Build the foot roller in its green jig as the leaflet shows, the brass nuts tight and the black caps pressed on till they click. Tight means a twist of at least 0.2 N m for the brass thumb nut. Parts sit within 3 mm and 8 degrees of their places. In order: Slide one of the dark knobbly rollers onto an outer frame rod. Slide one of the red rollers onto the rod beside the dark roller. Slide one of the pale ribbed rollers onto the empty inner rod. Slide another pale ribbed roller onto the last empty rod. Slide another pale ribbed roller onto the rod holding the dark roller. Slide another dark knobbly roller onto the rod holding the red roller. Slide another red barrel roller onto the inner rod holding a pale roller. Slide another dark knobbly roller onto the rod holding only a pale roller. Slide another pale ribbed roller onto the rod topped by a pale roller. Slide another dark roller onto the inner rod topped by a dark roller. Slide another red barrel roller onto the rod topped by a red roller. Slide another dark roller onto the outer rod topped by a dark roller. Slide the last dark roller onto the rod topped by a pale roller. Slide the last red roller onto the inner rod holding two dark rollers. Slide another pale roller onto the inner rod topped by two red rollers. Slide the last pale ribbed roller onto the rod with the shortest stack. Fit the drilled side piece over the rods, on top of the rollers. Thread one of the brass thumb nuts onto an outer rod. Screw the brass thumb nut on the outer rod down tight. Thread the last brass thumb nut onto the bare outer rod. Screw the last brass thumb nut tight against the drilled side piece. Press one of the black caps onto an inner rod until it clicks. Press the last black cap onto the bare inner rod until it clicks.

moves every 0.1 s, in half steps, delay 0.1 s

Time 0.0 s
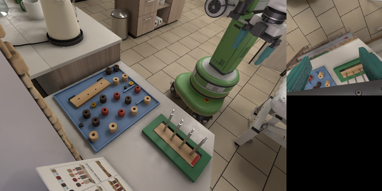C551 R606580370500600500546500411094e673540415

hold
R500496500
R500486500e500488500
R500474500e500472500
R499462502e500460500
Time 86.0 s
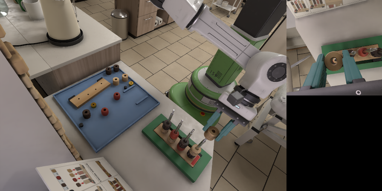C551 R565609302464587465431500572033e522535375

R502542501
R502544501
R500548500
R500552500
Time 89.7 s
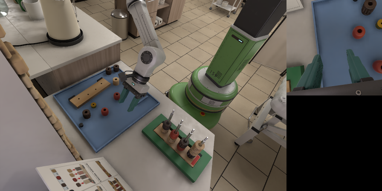C551 R494640347465587465430500572048e499546439

R387514496
R387514494
R390512493e502516484
R396512495e503524484
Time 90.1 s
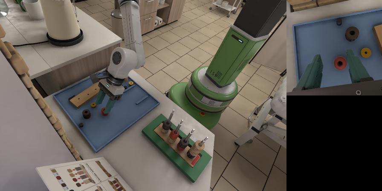C551 R466644345465587465430500572048e500548438

R418510497e503524484
R444506497e504522489
R471504498
hold
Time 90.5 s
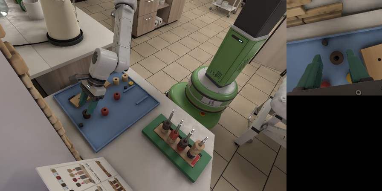C551 R453646345465587465430501572048e500552435

hold
hold
hold
R502522501
R502544501
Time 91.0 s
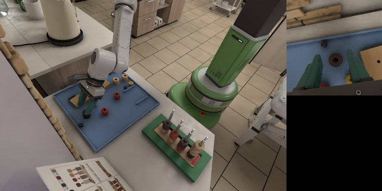C551 R453646345464587465430500572048e500553435

R500552500
R500542500
R502526501
hold
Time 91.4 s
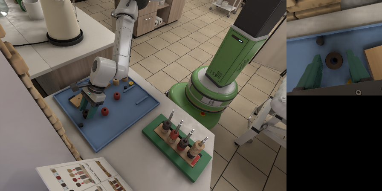C551 R453656345465587465430500572048e502560433

hold
R500498500500500500475
hold
hold
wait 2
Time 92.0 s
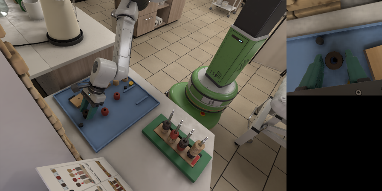C551 R453656345464587465430500572039e502561433

hold
hold
hold
R500476500
R500448500
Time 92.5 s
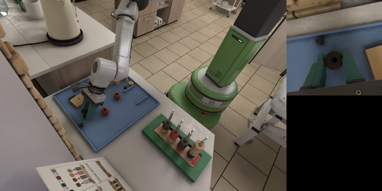C551 R454656345465587465430500572033e502561433

R507420498
R520408492
R546414484500498500500
R570428476
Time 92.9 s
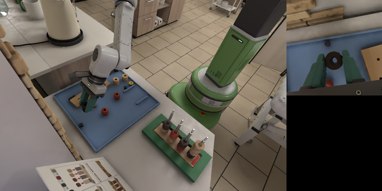C551 R458637343464587465430500571033e499547437

R587440469500498500500
R592444467500498500500
R595446465500496500500
R595444465
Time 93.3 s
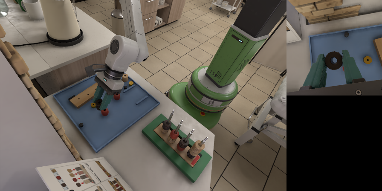C551 R474627338464586464429500571033e499543437

R597448466501496498500
R597450466
R599458465500498500500
R602460464500496500500
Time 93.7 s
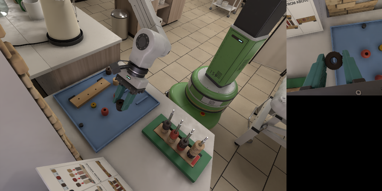C551 R495616330466587463427501569033e499537432

R604468462e507482439
R604472462
R606480463502498501500
R606484463500496500500
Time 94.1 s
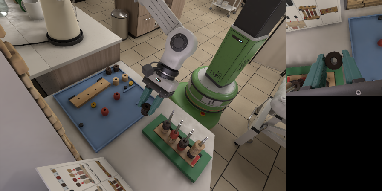C551 R517609323466587463426500568033e500534420

R607490461500496500500
R606494463500496500500
R606498463500496500500
R599502467
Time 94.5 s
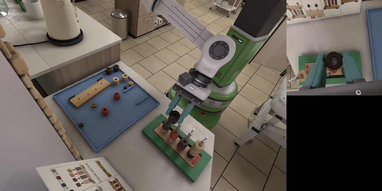C551 R540607315467586462424500565033e505536403

R580502473500498500500
R555502481e527504452
R529500491e516500474
R510500497e505500491
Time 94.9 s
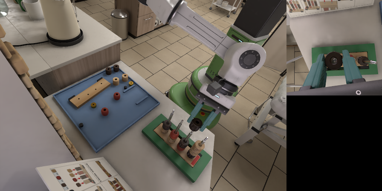C551 R555608309467586462424500564033e512538388

Re501500498
hold
hold
R500516500
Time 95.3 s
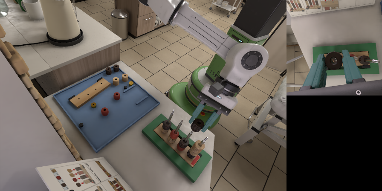C551 R555608309468586462423500564033e512538388

R500532500
R500542500
R500542500
R501550503
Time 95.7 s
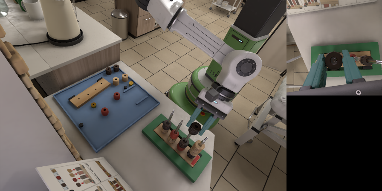C551 R555616309468587462423500564033e513543388

R500554500
R502562501
R500564500
R500556500
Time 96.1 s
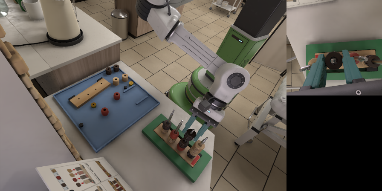C551 R555629309468586462424500564033e515552387

R502540501500498500510
R501520503500500500505
R499506502
hold
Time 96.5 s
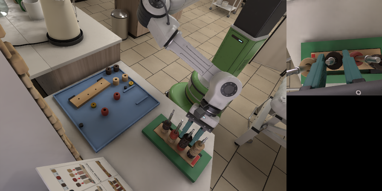C551 R555634309468586462423500564033e516555387

hold
hold
hold
hold
R514488515e498492499
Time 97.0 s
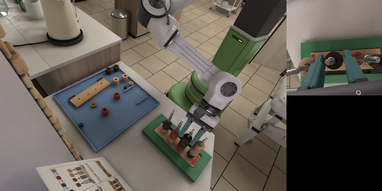C551 R555634309468587462423500564038e516556387

R528478535e495486502
R531472551
R520476558500500500510
R488492564
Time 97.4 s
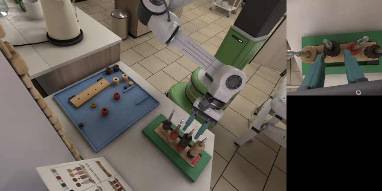C551 R559630316468586461423500564038e514554388

R455506567500502500500
R432514572500504500500
R424518573
R414520569502504501500
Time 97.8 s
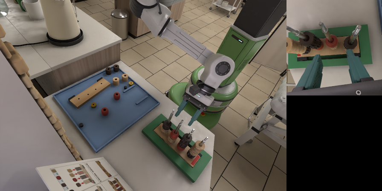C551 R552631330467586462424500565048e507553402

R407520560
R400520550501504498500
R395520539
R393520528500504500500
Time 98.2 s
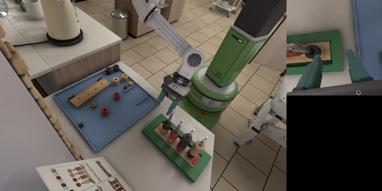C551 R533635343466587463426500567048e501549422

R390520517e495500568
R390520512500504500500e499508557
R389520508e500502542
R388516505500504500500e502508537
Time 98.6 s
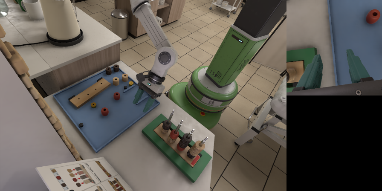C551 R509640347466587464428500569048e499548437

R389518508e504516531
R391518508500504500500
R398518507
R420512506499502502500
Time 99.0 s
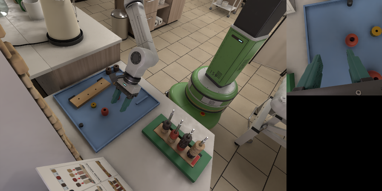C551 R483644349465587465430500571048e500549442

R444508504e502512505
R472504501
R491502501
hold
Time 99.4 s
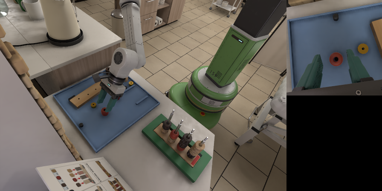C551 R473646349465587465430500571048e500551442

hold
hold
R500520500
R500542500
R503552499
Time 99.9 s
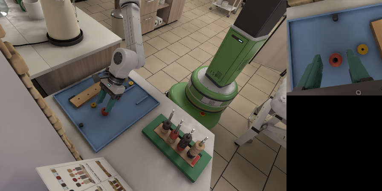C551 R473649349464587465430500571048e501554442

R501544498498502499500e513548500
R500526500e509536503
Re504516506
hold
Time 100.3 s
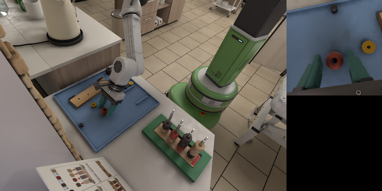C551 R473656349464587465431500572048e502561442

R502500501500500500475
hold
hold
hold
hold
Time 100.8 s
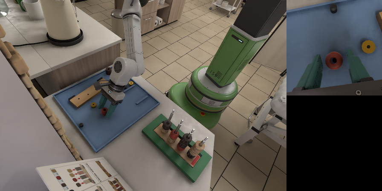C551 R473657349464587465431500572046e502561442

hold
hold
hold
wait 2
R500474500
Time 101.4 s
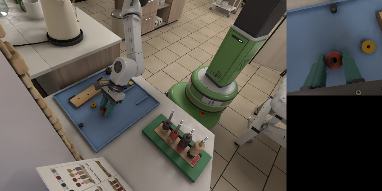C551 R473657349464587465431500572033e502561442

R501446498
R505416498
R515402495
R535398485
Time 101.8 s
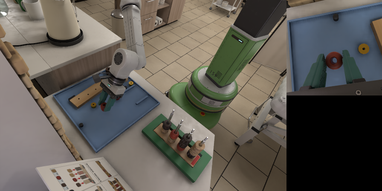C551 R474644349464586465431500572034e501553443

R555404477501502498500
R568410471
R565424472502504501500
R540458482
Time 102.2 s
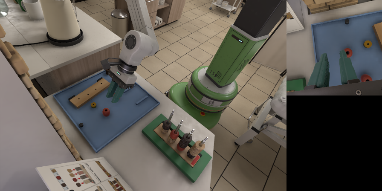C551 R487622343464587466432500573023e499537441

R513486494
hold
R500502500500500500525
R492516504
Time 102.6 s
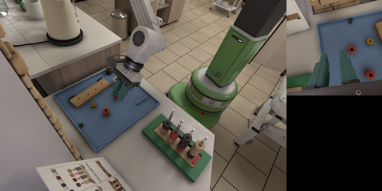C551 R488620343463587466432500574023e498536440

R482534509
R469556515500498500500
R462574518
R457580519500498500500
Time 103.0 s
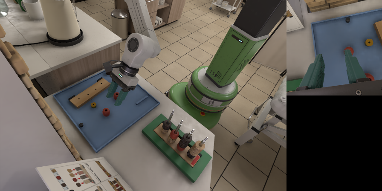C551 R482632345464587466432500573048e499543442

R458576517500498500500
R467560516498498499500
R477542511
R487522508
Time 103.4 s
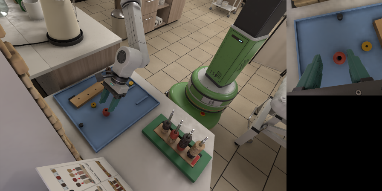C551 R476644348464587465431500572048e500551443

R495508502
R500500500
hold
hold
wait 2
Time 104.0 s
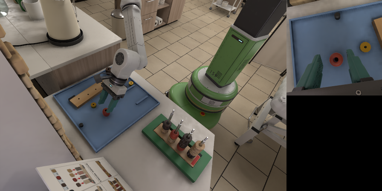C551 R475646348464587465431501572048e501553443

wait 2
R500520500
R499542502
R501550503502498501500
R502542501
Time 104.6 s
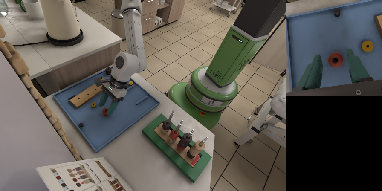C551 R475652349464587465431500572048e501556442

R502526501
R500510500
R500500500
R500498500500500500475
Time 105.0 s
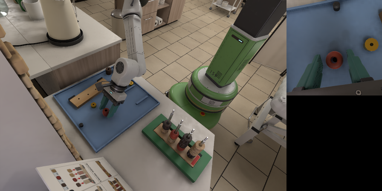C551 R475656349464587466430500572048e502561441

hold
hold
R500500500
hold
hold
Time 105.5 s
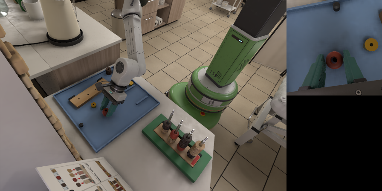C551 R475656349464587466430500572033e502561441

hold
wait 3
R500474500
R502446501
R505418498
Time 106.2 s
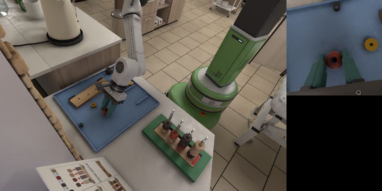C551 R475653349464587465430500572032e501557442

R515404495
R532400486500502500500
R552404478
R565412472500504500500
